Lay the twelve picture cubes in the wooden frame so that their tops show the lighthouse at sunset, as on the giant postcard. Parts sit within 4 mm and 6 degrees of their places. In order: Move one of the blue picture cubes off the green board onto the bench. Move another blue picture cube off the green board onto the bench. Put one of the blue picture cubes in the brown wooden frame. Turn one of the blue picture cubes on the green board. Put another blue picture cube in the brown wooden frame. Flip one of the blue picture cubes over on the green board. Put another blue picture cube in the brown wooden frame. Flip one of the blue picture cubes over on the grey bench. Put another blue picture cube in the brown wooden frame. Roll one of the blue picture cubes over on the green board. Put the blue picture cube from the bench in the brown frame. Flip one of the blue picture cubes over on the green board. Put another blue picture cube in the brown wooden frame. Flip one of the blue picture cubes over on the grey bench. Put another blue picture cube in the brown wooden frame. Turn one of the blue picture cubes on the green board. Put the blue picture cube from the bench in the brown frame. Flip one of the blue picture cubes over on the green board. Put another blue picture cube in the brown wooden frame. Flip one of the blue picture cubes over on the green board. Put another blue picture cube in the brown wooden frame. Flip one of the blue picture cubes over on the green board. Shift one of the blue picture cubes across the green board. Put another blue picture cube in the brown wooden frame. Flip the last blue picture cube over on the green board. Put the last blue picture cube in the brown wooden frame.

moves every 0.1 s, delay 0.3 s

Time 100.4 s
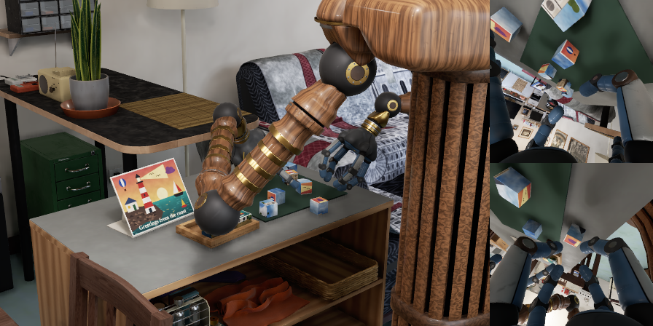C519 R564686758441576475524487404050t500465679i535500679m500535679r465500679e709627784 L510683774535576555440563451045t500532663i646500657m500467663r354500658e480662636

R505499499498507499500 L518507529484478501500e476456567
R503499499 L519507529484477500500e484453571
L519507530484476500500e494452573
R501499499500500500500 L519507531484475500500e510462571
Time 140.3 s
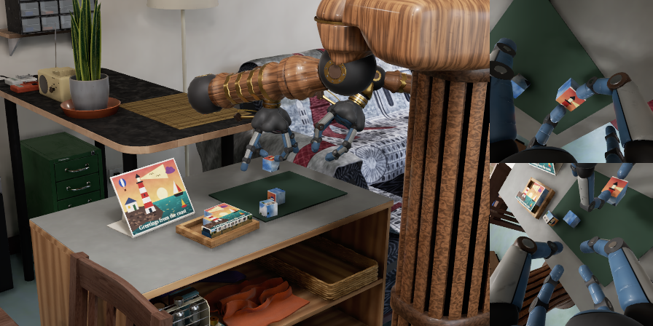C519 R557672782444576469562564544050t500465679i535500679m500535678r465500679e699630787 L515687802500600501429499570033t500525663i623500674m500472663r376500673e471609710

R499499498 L464500444e475501447
R495501495 L465500444e479501446
R482506484499500500500e481502506 L465499445e482499444
R468512473499500499500 L464500445499499500500r502500501e485498443
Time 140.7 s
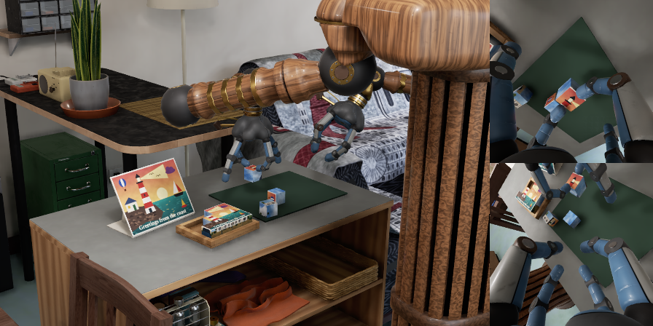C519 R556672781444576469562564544050t500465679i535500679m500535678r465500679e699630787 L499687778500600501429499570033t500525663i617500676m500472663r382500676e456611686

R457516464499500499500 L463500445e488497441
R452517459499499499500 L464500444e492496441
R451517457499499499500 L465499445e496495443
R453517459 L467500448e499494445
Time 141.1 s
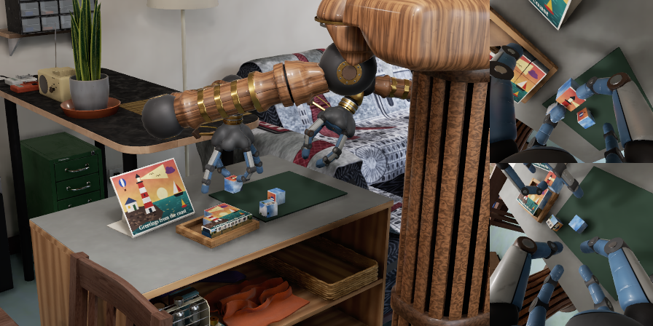C519 R546676773445577467563564544050t500465679i535500679m500535679r465500679e692631790 L484687754500600501428499570033t500525663i615500677m500472663r384500677e448611659

R459515464499500500500 L472500455e501493454
R468512472 L479501464
R479510482 L486504476
R489508490 L493506487
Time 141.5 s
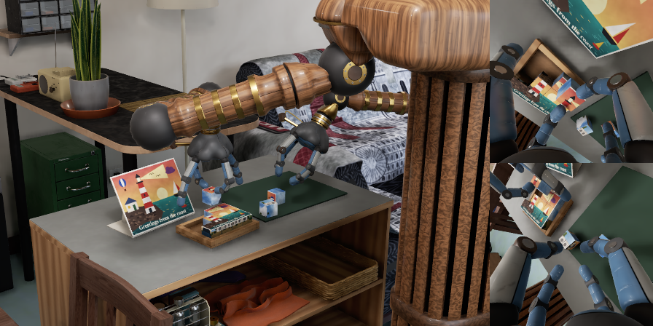C519 R525684755447577465564564543050t500465679i535500679m500535679r465500679e669637791 L469687731500600501428499570033t500525663i615500677m500472663r384500677e446609631

R496504496 L498504495
hold
hold
hold
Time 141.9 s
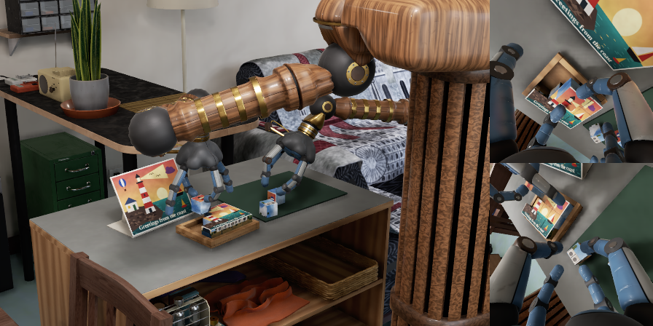C519 R516689748447577465564564543050t500465679i535500679m500535679r465500679e657640789 L463689722500600501429500570033t500525663i615500677m500472663r384500677e447608619

hold
L502499499
R503499500 L503498499
hold
hold
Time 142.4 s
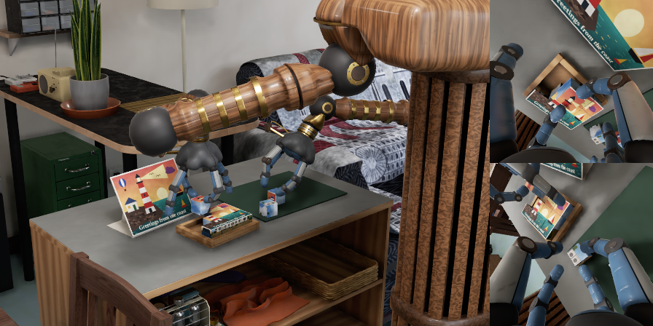C519 R516689748446577465564564543050t500465679i535500679m500535679r465500679e657641789 L463689721500600500428500570033t500525663i615500677m500472663r384500677e447608619

hold
R501505499499500500500 L501501501
R502512499 L501503502499501500500
R502520499499501500500e500506495 L501506501
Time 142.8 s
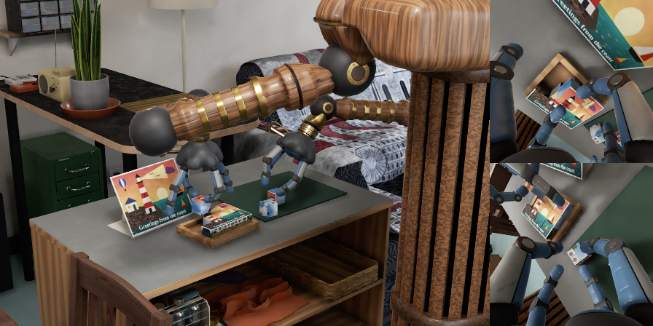C519 R517689748446577465564564543050t500465679i535500679m500535679r465500679e658641789 L464689721500600500428500570033t500525663i615500677m500472663r384500677e447608619

R502523500t500502500i496500500m500498500r503500500 L501508500
R502520500t500508500i491500500m500492500r509500500 L503509499
R502516500t500506500i495500499m500495500r505500499 L504508498501500500500
R501508500t500504498i494500497m500494498r506500497 L504507498
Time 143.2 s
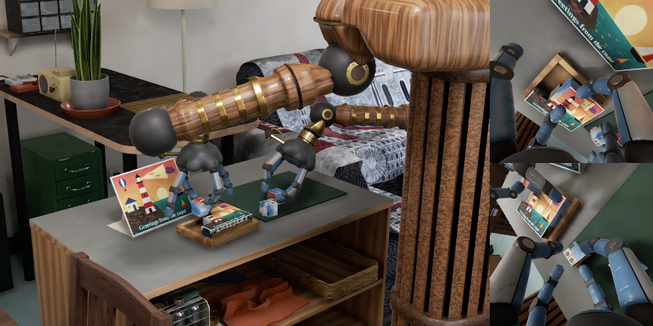C519 R517695747446576464564565541050t500465679i535500679m500535679r465500679e658643788 L464691722500600499429501570033t500525663i615500677m500472663r384500677e447608620

R501501499t500506497i489500495m500490496r510500495 L504506499
Rt500508497i487500495m500488495r513500495 L503505499
L502504499
Rt500503499 L502505500
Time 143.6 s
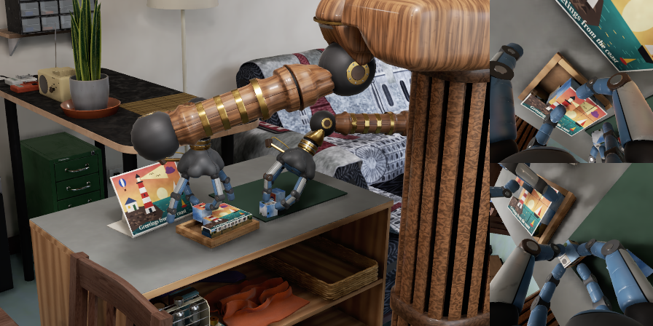C519 R517701748446576464564565541037t500472678i529500678m500528678r471500678e659646785 L465695721501600500429500570033t500525663i615500677m500472663r384500677e448611619

L502507500
L502507500
L502506500
L502503501
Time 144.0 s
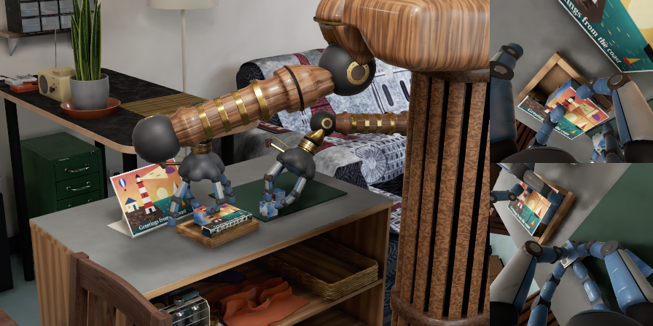C519 R517701748446576464564565541019t500479675i527500678m500518674r473500678e659646785 L465698722501600500429500570033t500525663i615500677m500472663r384500677e449612619

hold
hold
hold
hold
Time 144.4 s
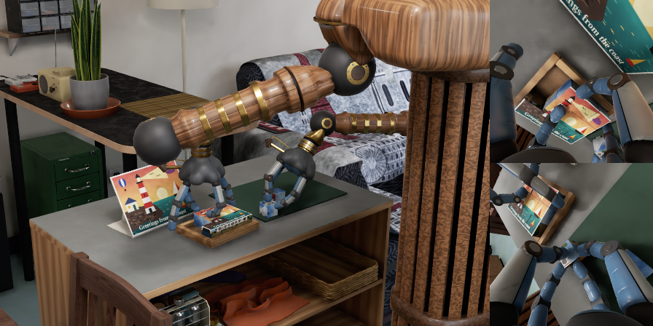C519 R517701747446576464564565541019t500479675i527500678m500518674r473500678e659646785 L465701722501600500429500570033t500525663i615500677m500472662r384500677e449614620

hold
L501500499
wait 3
R501493500 L501499500t500496498m501506497
R502486500501500500500 Lt500499499m500501499
R502478500502498500500e496487510 Lt500501500m500499500
R502474500504495502500e495483512 Lt500502500m500498500
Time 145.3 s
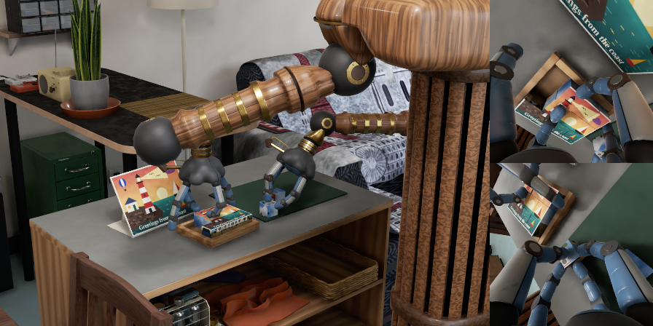C519 R517701747446576464564565541019t500479675i527500678m500518674r473500678e659646785 L465701722501600500429500570033t500525663i615500677m500472662r384500677e449614620

R501479500508489505500e497484511 L501498499t500503500m500497500
R501488499514481509500e497485510 Lt500503500m500496500
R501495499519472513500e497484511 L502498500t500506500i511500495m500496501r489500494
R501498500523466516500e498481512 L502497500i520500489r481500489
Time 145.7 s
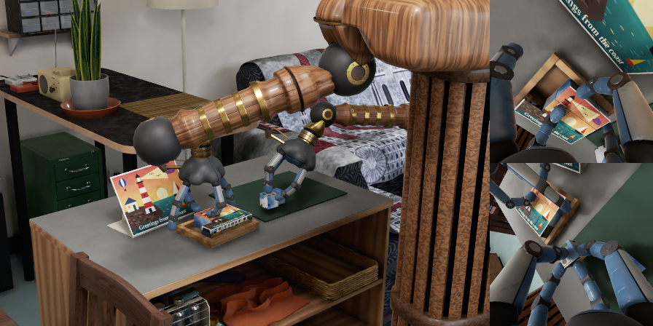C519 R517694748447577465563564544019t500479675i527500678m500518674r473500678e658642789 L465701722501600500429500570034t500525663i615500677m500472662r384500677e449614620

R501499500525464517500 Lr477500486
R502499499526463518500e497480511 L501497499i516500490r481500488
R502499499526462518500 L501497499i511500492r487500491
R502498500527463518500e496479510 Li510500492r493500494
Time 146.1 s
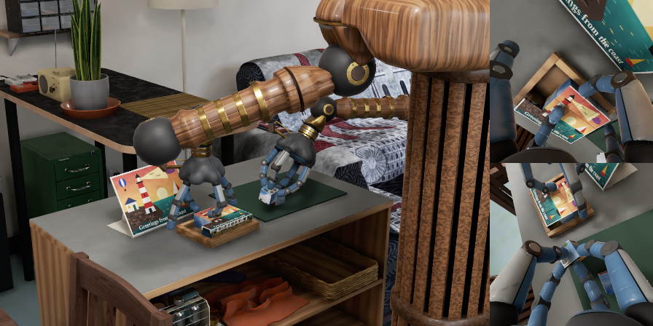C519 R517690748446577465525554580019t500479675i527500678m500518674r473500678e657634793 L465700722501600500429500570045t500532663i625500672m500468663r376500673e449614620

R501498500527463518500 L502497500r497500497
R502499499527463517500 L502497500r498500498
R502499500526463517500e494481508 Lr497500497
R502498500526463518500 L501497499i501500499
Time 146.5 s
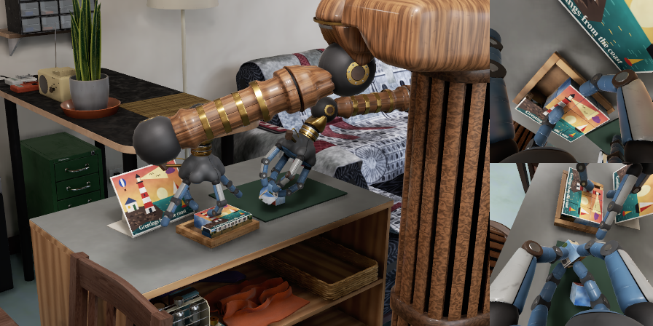C519 R517690748445576465471523593019t500479675i527500678m500518674r473500678e656625798 L465699722501600500429500570046t500533663i641500662m500467663r356500660e449613620

R501498500526464518500e494480507 Lr495500496
R501499499526465517500 L501497499r497500497
R501498499526465517500 L502497500r495500496
R502499499526465517500e493483505 L502497500r498500498
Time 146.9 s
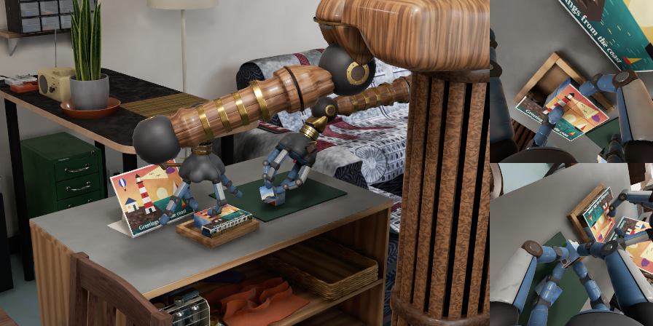C519 R517689748445575464426475562019t500479675i527500678m500518674r473500678e655617801 L465699722501600500429500570046t500533663i645500658m500467663r358500661e449613620

R502502500523469515500 L501497500
R501507500518476512500 L501497499501500500500
R501515499512484508500 L501497499
R502521499506491505500e495509497
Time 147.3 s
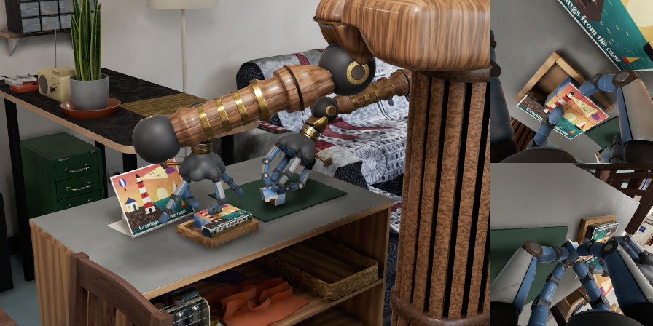C519 R517689748444574464422438492019t500479675i527500678m500518674r473500678e652609804 L465698722501600500429500570046t500533663i646500657m500467663r354500658e449612620

R502521500502497502500t500497501i492500496m500504501r507500496e496509497 L501497500
R502516500t500491503i501500499m500511504r499500499 L502496501501500501500
R502508500t500487503i507500500m500516505r493500500 L508488504505500502500
R501502499t500489503i508500501m500514504r492500501 L514478508511501502500
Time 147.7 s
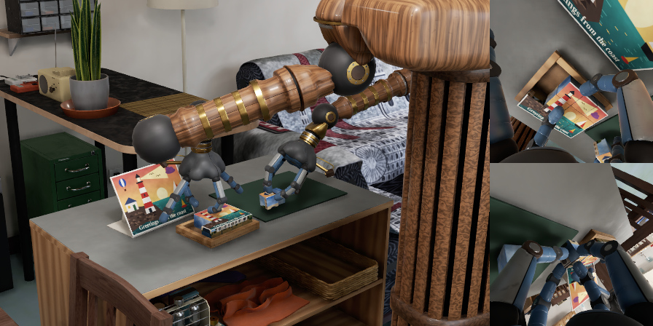C519 R517694748444574463437433461019t500479675i527500678m500518674r473500678e651609804 L465697722501600501429500570046t500533663i646500657m500467663r354500658e449612619

R501499499i507500501 L521473514517501501500
Ri503500501r497500501 L527473518523501499500
Rt500499500 L530474520525502496500
R502498499 L530474521526502494500
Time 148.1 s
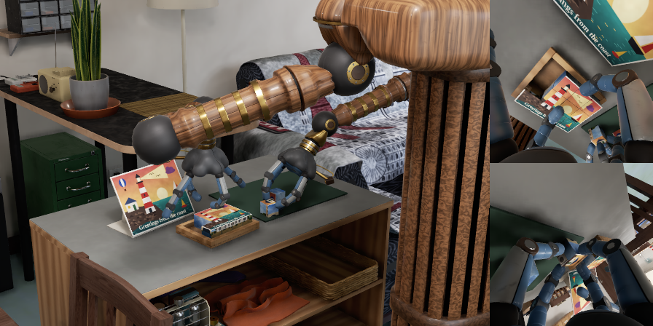C519 R517700748444574463438433460044t500467678i532500678m500531678r468500678e650612803 L468692724499600509430493571046t500533663i646500657m500467663r354500658e449612616

R505492500 L529474522526503490500
R510483502 L529474523524504487500
R523469504 L528479523518504486500
R536460505500499499500e534469509 L528487524510504486500e508522510
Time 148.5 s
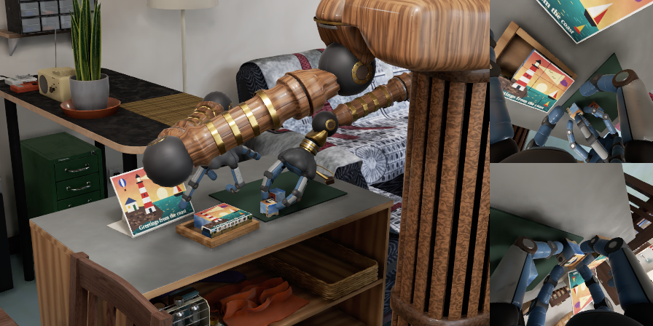C519 R517700748444574463438433460050t500465679i536500679m500535679r464500679e650612803 L480680734503590543430471566046t500533663i646500657m500467663r354500657e458622602

R547464507e542468507 L528500524498505490500e495517534
R552472508e549474502 L527512523488505495500e482504555
R553479509499499499500e552478498 L525517522483504499500
R552483508499499498500 L524518521481503503500
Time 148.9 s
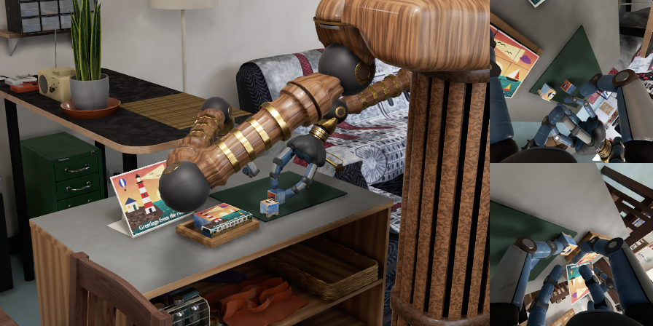C519 R526688749444574464437433460050t500465679i535500679m500535679r464500679e660603806 L492671745522574563428469562046t500533663i646500657m500467663r354500657e465632598

R551485506 L523520519480502506500
R550486506499499498500e549483489 L523520519482502508500
R550486507e548482486 L524519519483502509500
R549486507e548485482 L524519519483501510500
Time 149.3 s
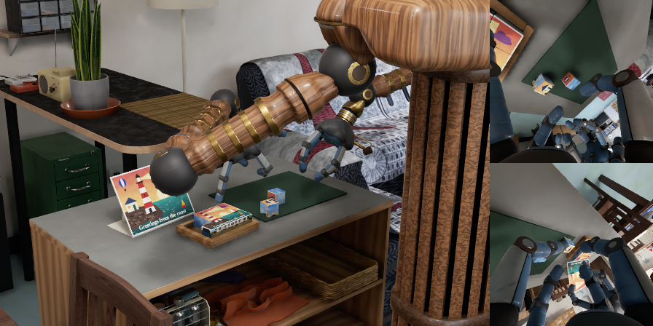C519 R545679753445575463437434460050t500465679i535500679m500535679r464500679e683593806 L502677753528584547431485570046t500533663i646500657m500467663r354500657e456630624

R546487507499499499500 L524520519484501512500
R542488506 L523520519486501514500
R533490504500499499500 L519516515490501512500
R522493502500499499500 L513510510494501508500
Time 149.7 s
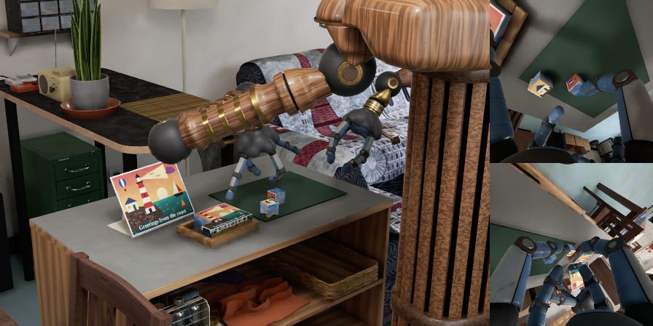C519 R569672757446576463436435460050t500465679i535500679m500535679r464500679e705585799 L512688762518597517434499575046t500533663i646500657m500467663r354500657e452623657

R511496500e507497495 L506505504497500504500
hold
hold
hold
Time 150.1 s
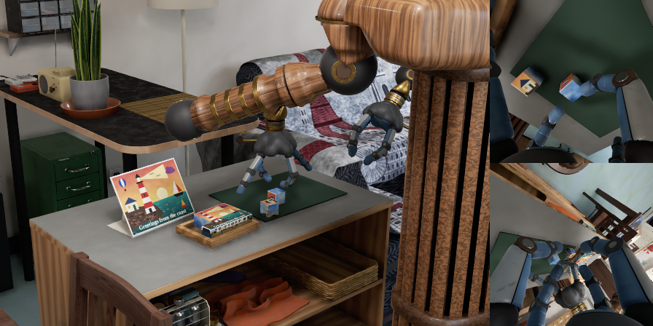C519 R584667760447576462436435459050t500465679i535500679m500535679r464500679e720582791 L520696769501600500435501576046t500533663i646500657m500467663r354500657e459619683

hold
hold
L500500498
R499500498
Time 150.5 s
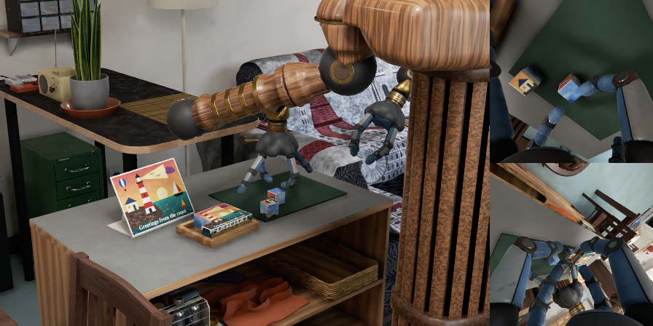C519 R585667760448576462435435459050t500465679i535500679m500535679r464500679e721581791 L520696769500600499434501575046t500533663i646500657m500467663r354500657e459619685

hold
L499500499
hold
hold
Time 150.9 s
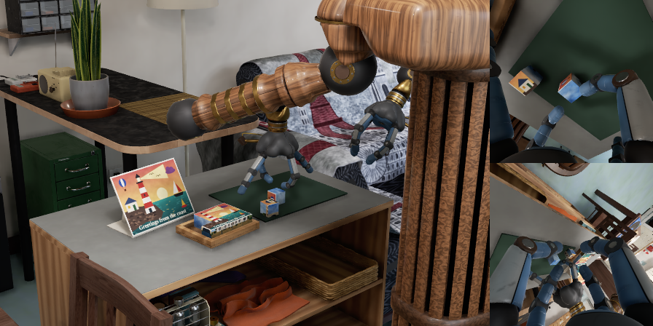C519 R585667760448576462435435459050t500465679i535500679m500535679r464500679e721581791 L520696769500600500434501576046t500533663i646500657m500467663r354500657e459619684

L500502499500501501500
L500505499
L500509499501501500500
L500512499t500498500m500503500
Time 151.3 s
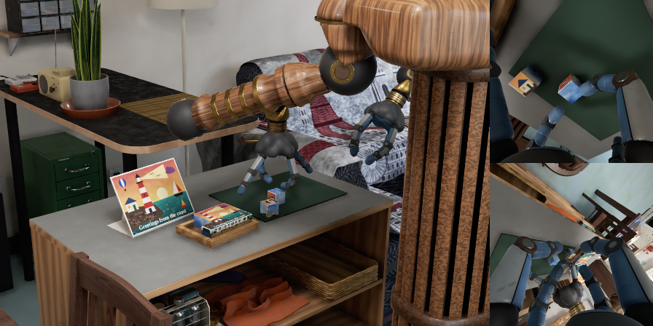C519 R585667760448576462435435459050t500465679i535500679m500535679r464500679e721581791 L520696769500600500434501575046t500533663i646500657m500467663r354500657e459620684

L500510499t500493500m500505500
L500506499t500491500m500505500
L500503499t500494500m500505500
Lt500499499m500502499
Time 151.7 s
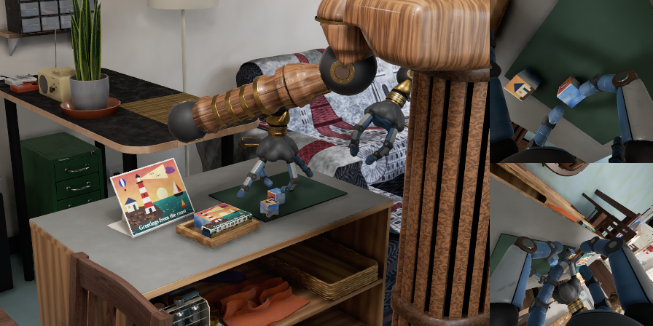C519 R585667760448576462435435459050t500465679i535500679m500535679r464500679e721581791 L520700769500600500436500576046t500533663i646500657m500467663r354500657e460621684

Lt500498498i499500502m500504497r502500501
Lt500497497i494500505m500505496r507500505
L500500498i493500506m500505497r508500506
L500499498r505500504
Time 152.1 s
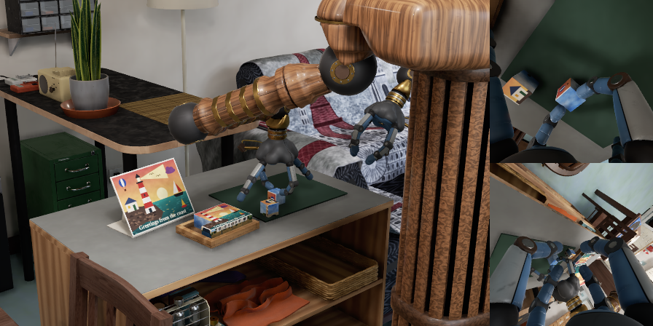C519 R585667760448576462435435459050t500465679i535500679m500535679r464500679e721581791 L520702769500600500436500576035t500526663i646500657m500472663r354500657e460622684

L500493499500499500500t500497499i499500501r504500503
L501485499500496500500r504500503
L502473501500487500500i501500499m500505498r505500504
L502466502500477500500t500496497i499500501m500506497r505500504e500493507
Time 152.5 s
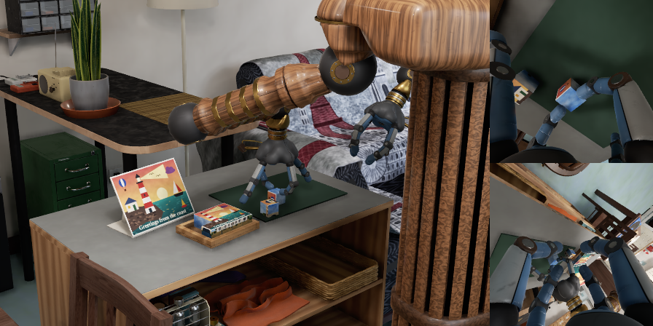C519 R585667760448576462435435459050t500465679i535500679m500535679r464500679e721581791 L520702769500600500435500576034t500526662i636500666m500473662r362500663e460622684

L503471504500466500500t500495497i497500502m500507497r507500505e503499508
L505480505500457500500t500494497i495500504m500508496r508500505e508509508
L506491506499452500500i494500504r508500505e512516508
L506497506499451500500i494500504m500509495r508500505
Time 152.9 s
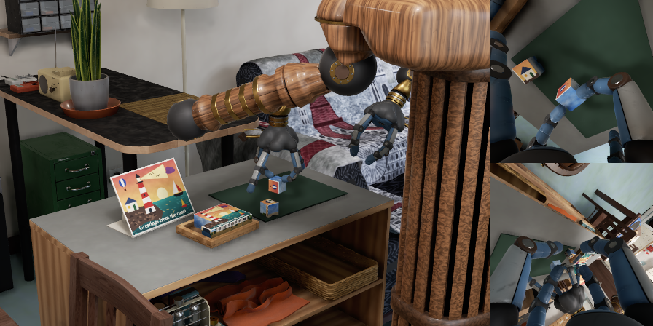C519 R585667760448576462435435459050t500465679i535500679m500535679r464500679e721581791 L521692770500600500422500562033t500526663i636500666m500473662r366500667e460620685

L506500505500451500500r509500505
L506500505500451500500i496500503r508500504
L505500506500450501500
L505500506500450501500i498500501r504500502e516519506
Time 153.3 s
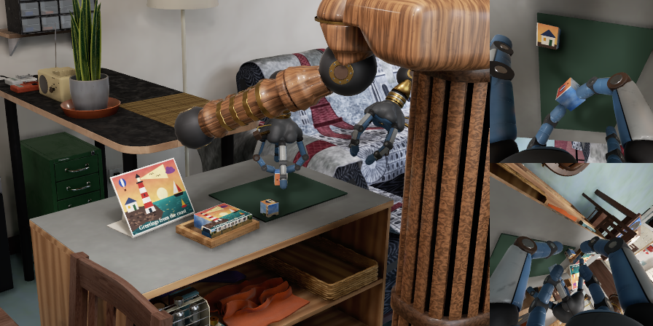C519 R585667760448576462435435459050t500465679i535500679m500535679r464500679e721581791 L523687773500600500401500487033t500525663i629500671m500472663r376500673e464626687

L506500505500451500500t500494496i502500499e516518506
L505499505500451500500e518519505
L505500505500451500500e520520505
L506503506501451501500e519517505
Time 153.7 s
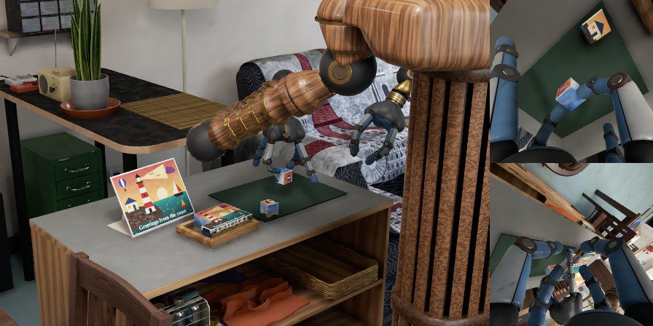C519 R585667760448576462435435459050t500465679i535500679m500535679r464500679e721581791 L525687776500600499437499422033t500525663i625500674m500473663r383500677e471636689

L506511505501454501500e506503505
L504518504500459500500e493488505
L501523503500469500500e492489503
L501524501501480500500t500496497i501500499m500507496e500501499
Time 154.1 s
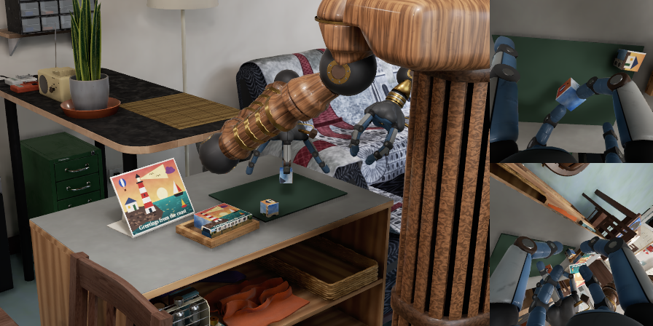C519 R585667760448576462435435459050t500465679i535500679m500535679r464500679e721581791 L528688779500600499507499400033t500525663i627500672m500473663r384500677e479644691

L501521499501490500500t500499499m500502499e504507496
L500515499t500501500i501500500m500499500e503506497
L499508499t500502500m500498500
Lt500502500m500497500
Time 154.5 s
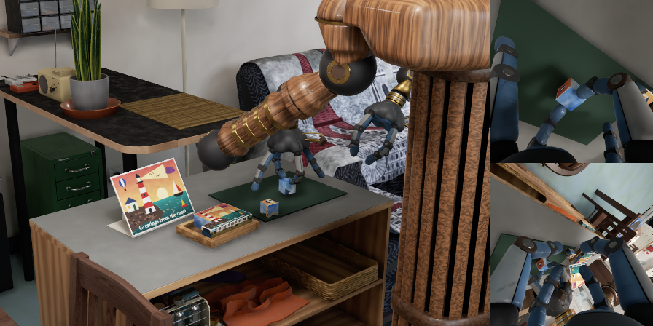C519 R585667760448576462435435459050t500465679i535500679m500535679r464500679e721581791 L529698781500600499547499412033t500525663i626500673m500473663r384500677e478642692

Lt500506500i508500495m500494500r490500495
L500498498t500506500i513500491m500496500r483500491
L498493494501505500500i512500491r481500489
L496487489501511500500i509500493r484500489
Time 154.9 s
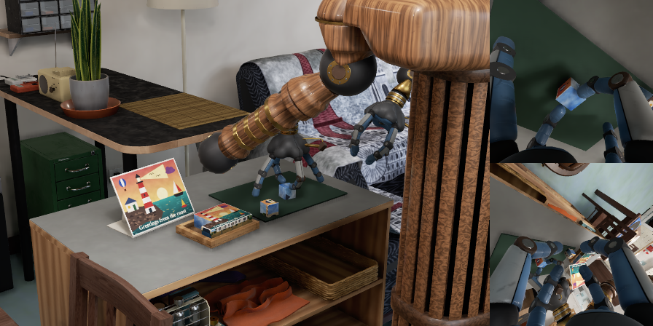C519 R585667760448576462435435459050t500465679i535500679m500535679r464500679e721581791 L529702781500600500548500412037t500527663i627500672m500471663r384500677e479644691

L492479481501521501500i508500493r487500490
L487475472502531503500r490500492e474479483
L484481464503540504500r493500494e468475475
L482490460502546505500i504500496e468475469
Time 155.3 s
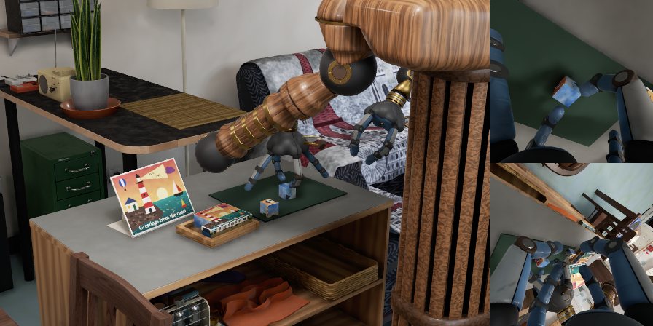C519 R585667760448576462435435459050t500465679i535500679m500535679r464500679e721581791 L529699779500600501540501409046t500533663i639500663m500467663r365500667e477643689

L482496459501548506500r498500498e470474467
L482499459500547506500e471471466
L484504463499542506500i505500496e475473468
L486508468499535506500e481476473
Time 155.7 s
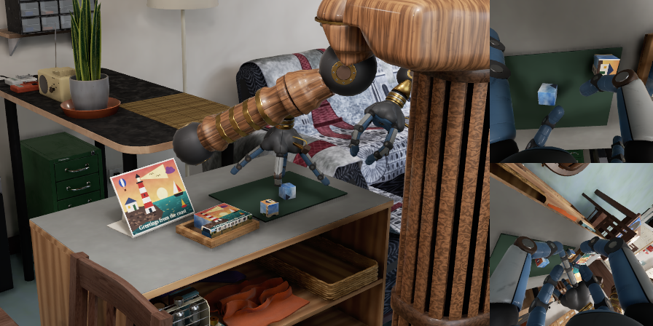C519 R585667760448576462435435459050t500465679i535500679m500535679r464500679e721581791 L521691763495600507474506403046t500533663i642500661m500467663r355500658e464634678

L491511477499525504500i503500497
L494512486499515502500
L498508494500506501500
L500502498500501500500
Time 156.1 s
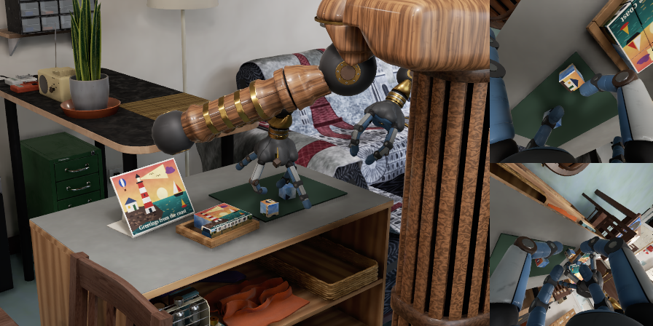C519 R585667760448576462435435459050t500465679i535500679m500535679r464500679e721581791 L515693748491599512424501435046t500533663i646500658m500467663r354500657e453622663

hold
hold
R498500500499501499500 L500502499500500500500
R496501501498503498500 L500505499
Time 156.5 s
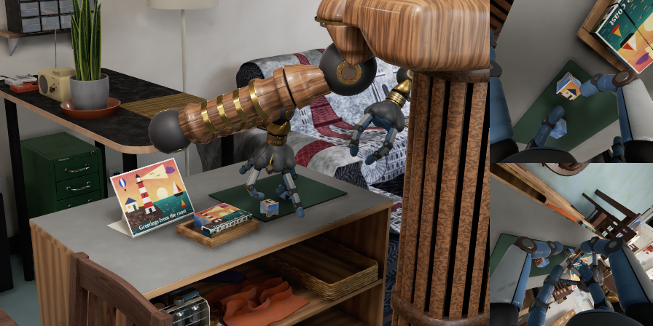C519 R585667760448576462435435459050t500465679i535500679m500535679r464500679e721581791 L514696746491599513418500442046t500533663i646500657m500467663r354500657e451620659

R495501501498503498500 L500509500
R496501501498503499500 L500512500t500499500m500503500
R496501501498503499500 L500510499t500493500m500505500
R495502501498504499500 L500506498t500491500m500505500
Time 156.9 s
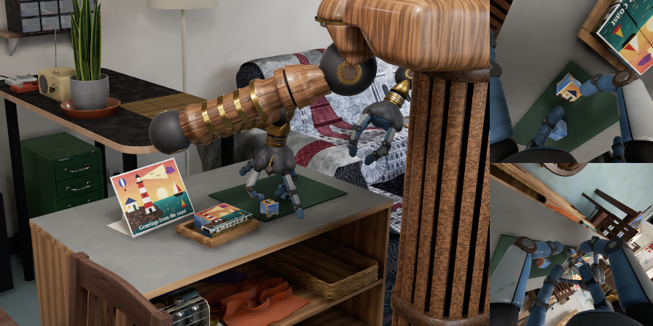C519 R584668760448576462434436462050t500465679i535500679m500535679r464500679e719581792 L514697746491599512418500442046t500533663i646500657m500467663r354500657e452621659

R492503503497506498500 Lt500494500m500505500
R489504504495508496500 L500501499t500497500m500505500
R487505505494509495500e483500510 L501500499500501500500t500498498i499500501m500503498r501500501
R486505506494510495500e483498510 Lt500497497i494500505m500505496r505500505
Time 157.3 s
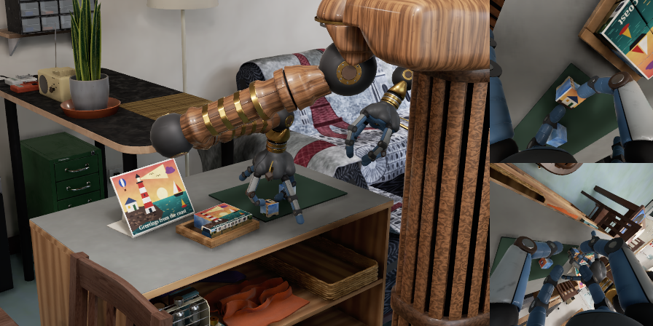C519 R582668761448576462431436467050t500465679i535500679m500535679r464500679e717582793 L514702746491599512418500442036t500527663i646500657m500471663r354500657e452623659

R485505507494510495500e482499510 Li493500506r507500506
R484505506493511495500e483502509 L500499499t500496498i492500506m500505497r508500506
R482506507492513495500e480503509 L499493498500501500500i492500506m500505498r505500504
R479508509491515494500e475501511 L496486496500503500500t500495498i492500506m500506498r507500505
